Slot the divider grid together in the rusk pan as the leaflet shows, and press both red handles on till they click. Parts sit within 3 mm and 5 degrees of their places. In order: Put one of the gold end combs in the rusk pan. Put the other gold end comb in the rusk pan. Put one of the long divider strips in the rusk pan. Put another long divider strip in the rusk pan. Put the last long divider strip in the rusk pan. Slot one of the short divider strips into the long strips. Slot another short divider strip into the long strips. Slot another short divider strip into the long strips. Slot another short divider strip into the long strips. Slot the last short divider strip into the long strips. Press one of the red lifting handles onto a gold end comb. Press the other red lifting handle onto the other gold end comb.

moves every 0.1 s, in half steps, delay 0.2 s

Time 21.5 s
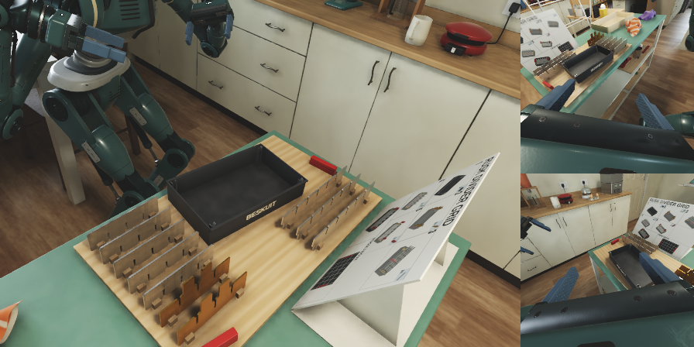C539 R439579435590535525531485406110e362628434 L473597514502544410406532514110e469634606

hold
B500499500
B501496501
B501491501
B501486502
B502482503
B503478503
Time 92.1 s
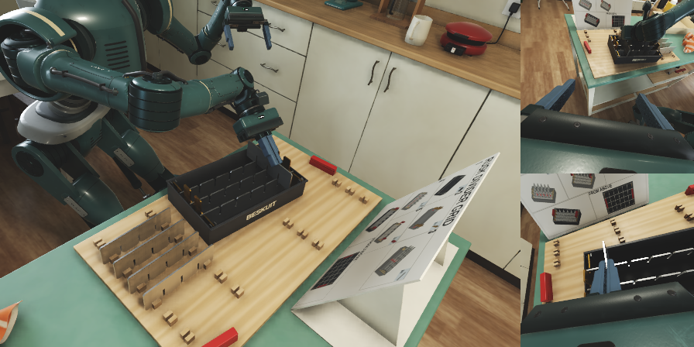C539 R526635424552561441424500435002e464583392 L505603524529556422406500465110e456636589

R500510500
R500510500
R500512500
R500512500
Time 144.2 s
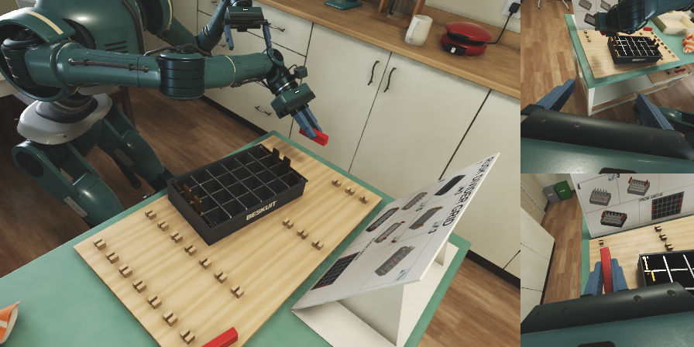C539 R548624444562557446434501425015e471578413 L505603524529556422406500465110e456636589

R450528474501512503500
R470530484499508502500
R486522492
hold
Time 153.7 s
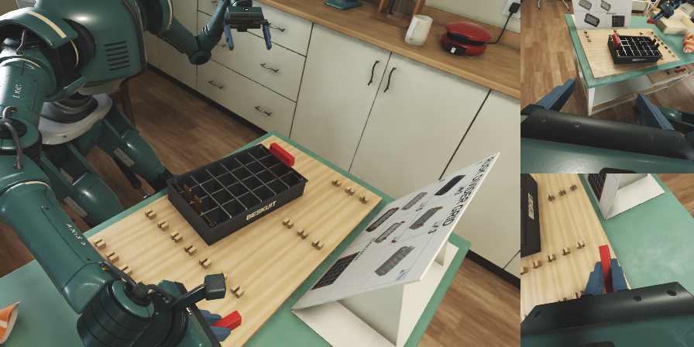C539 R502637324551577538560500420015e419586354 L505603524529556422406500465110e456636589

R486474553502532501500
R487492558503536499500
R488498561501536498500
R485500562500536500500
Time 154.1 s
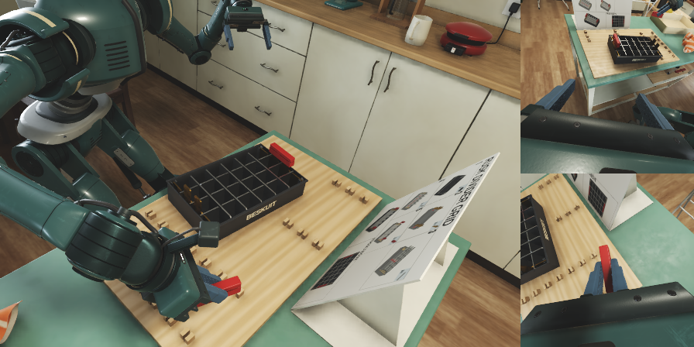C539 R499625333557577527542500409015e400581351 L505603524529556422406500465110e456636589

R485500559502536501500
R485502559502534501500
R485502559502534501500
R486500557500536500500
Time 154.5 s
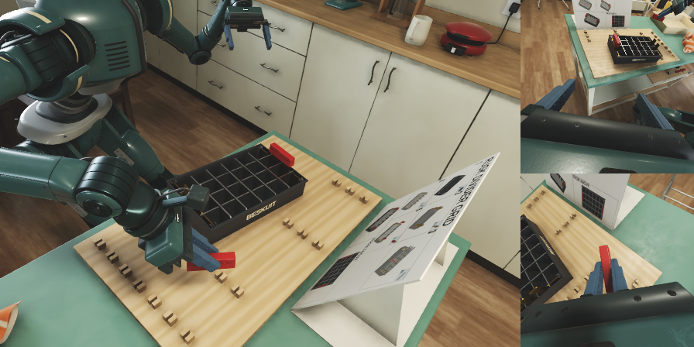C539 R496624346563577510516500401015e387584351 L505603524529556422406500465110e456636589

R483500558500538500500
R481502557502538501500
R482502555503536499500
R484502556500536500500
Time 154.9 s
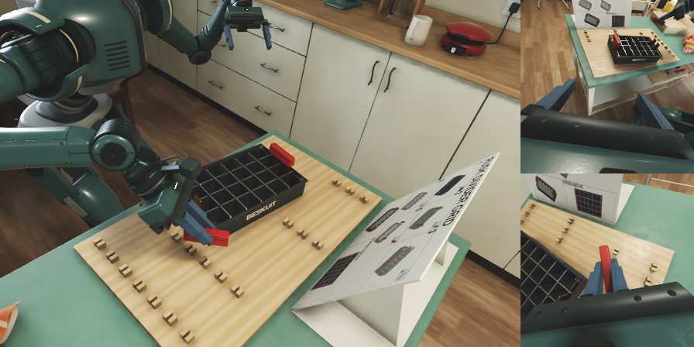C539 R492624359564577493489500401015e383586351 L505603524529556422406500465110e456636589

R483500558500536500500
R483500558500538500500
R481502557502538501500e564468500
R482502559502536501500e575460504
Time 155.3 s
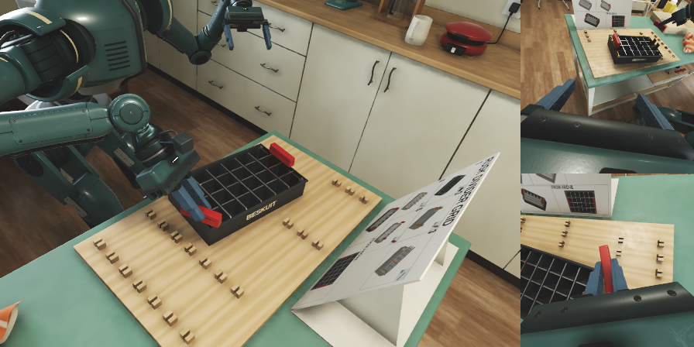C539 R488625371560576476462500407015e388584351 L505603524529556422406500465110e456636589

R480502558500536500500e584460510
R481508557500534500500e589470513
R484514549502530501500e584476520
R487524536502524501500
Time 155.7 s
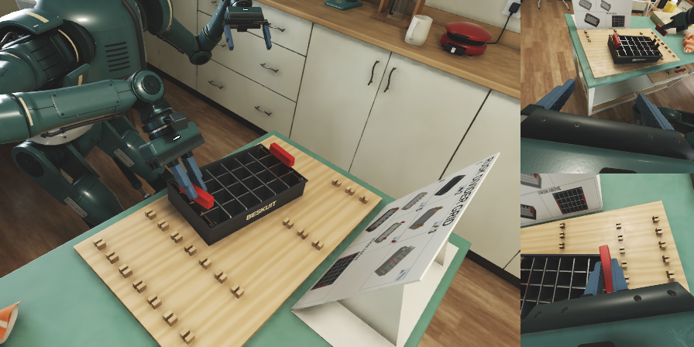C539 R485625382552576462441500419015e404576352 L505603524529556422406500465110e456636589

R492530524500514500500
R496520510500506500500
R498508503
hold
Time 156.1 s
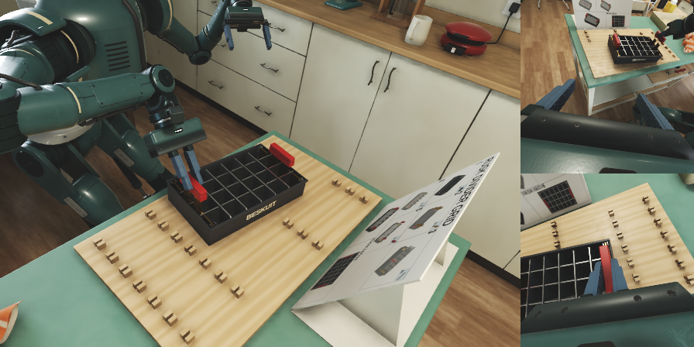C539 R481629392543576452426500433015e419573355 L505603524529556422406500465110e456636589

hold
hold
R502502501500502500500
R501506503
R501510503
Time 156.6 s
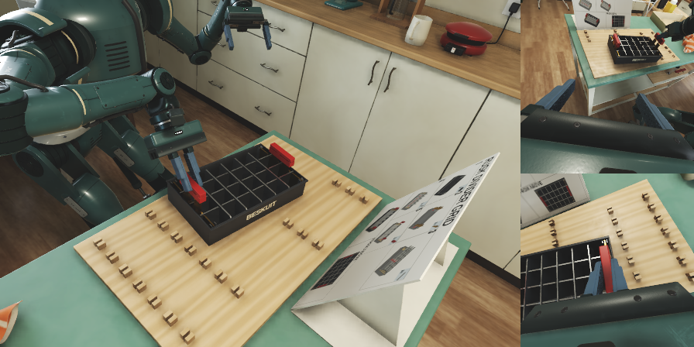C539 R481631392543577452425500434015e419574355 L505603524529556422406500465110e456636589

R500512500
R500512500
R500512500
R501512498
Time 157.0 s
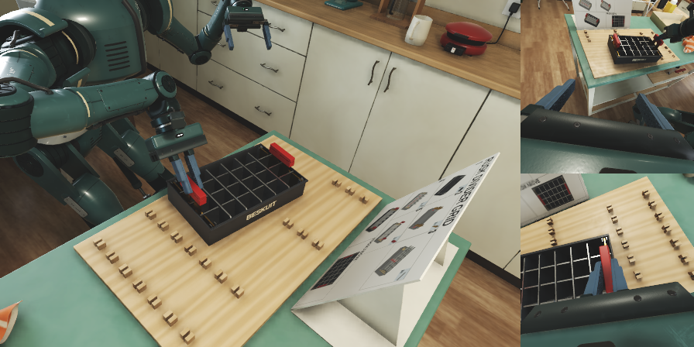C539 R481633393542577452424500434015e421574356 L505603524529556422406500465110e456636589

R500510500
R500512500
R503512499
R501514498
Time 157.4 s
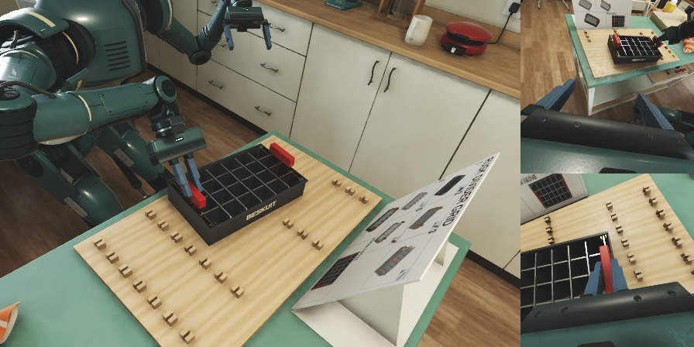C539 R481635393542577452424500434015e421575356 L505603524529556422406500465110e456636589

R501520498
R501524498
R499530497
R501532498
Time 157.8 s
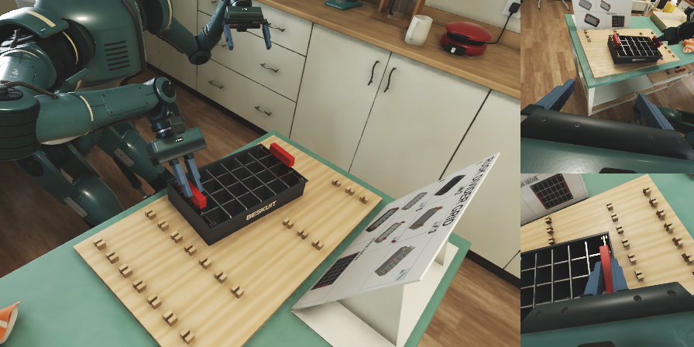C539 R481635393543576451424500435015e422576356 L505603525529556422406500465110e456636589

R501502498502500501500
hold
R501502498502500501500
hold
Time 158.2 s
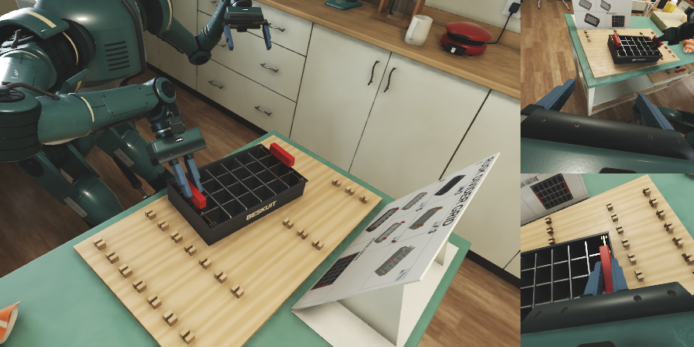C539 R481635393543575451424500435015e422576356 L505603524529556422406500465110e456636589

hold
hold
R500500500500500500500
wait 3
R500500500500500500514
hold
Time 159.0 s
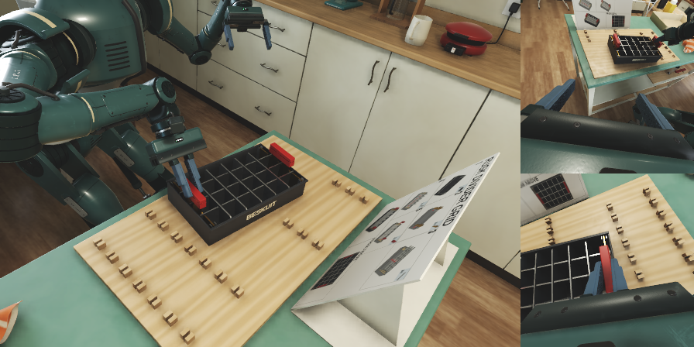C539 R481635393543575450424500435015e422576356 L505603524529556422406500465110e456636589

hold
hold
R500496500502500501500
R501470498503500502500
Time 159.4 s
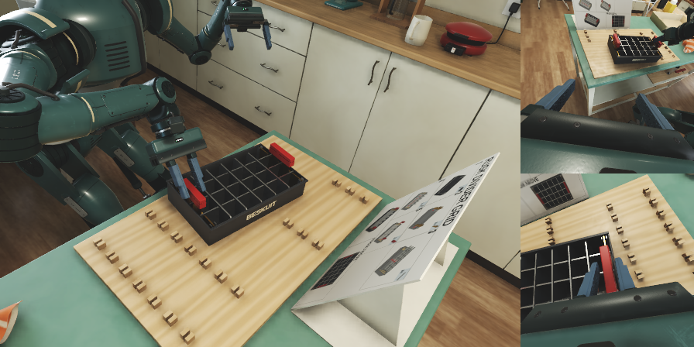C539 R481635393543575450424500435029e422576356 L505603524529556422406500465110e456636589

R502438497503500502540
R503414495502500501540
R507404493500500500536
R509408489e482464503
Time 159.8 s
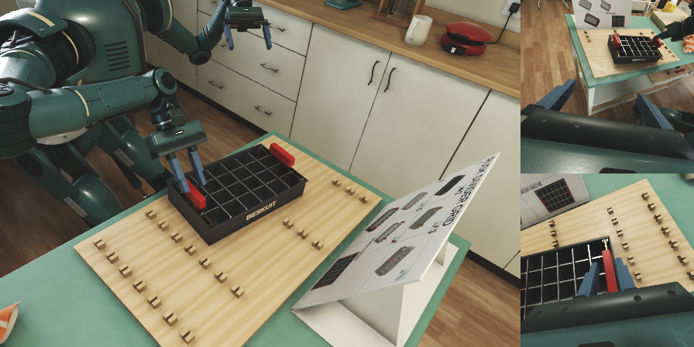C539 R481628393542577452424501435034e420574355 L505603524529556422406500465110e456636589

R510422487e485466505
R509440489
R507458493
R504478498
